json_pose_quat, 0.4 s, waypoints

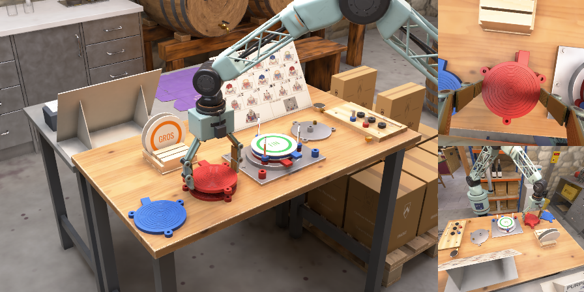R 724 592 20, 1 0 -100, -5 -100 0, 155. Camera -432 1355 899, 72 -49 -48, -57 -82 -2
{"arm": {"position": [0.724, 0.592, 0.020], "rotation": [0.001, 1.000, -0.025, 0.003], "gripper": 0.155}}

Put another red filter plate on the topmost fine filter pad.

{"arm": {"position": [0.727, 0.552, 0.093], "rotation": [0.000, 0.965, -0.261, -0.002], "gripper": 0.140}}
